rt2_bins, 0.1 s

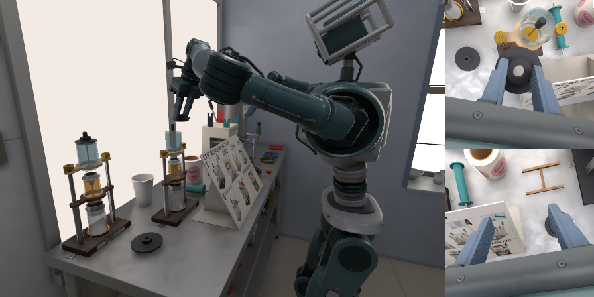R 421 -327 361, 57 0 -82, 1 -100 1, 68. L 532 146 412, 40 -15 -90, -35 -94 0, 29. Base. Camera 113 872 508, 34 -91 -26, -94 -35 0

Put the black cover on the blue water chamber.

0 128 128 128 128 128 128 97 134 118 133 128 128 120 201 128 128 128
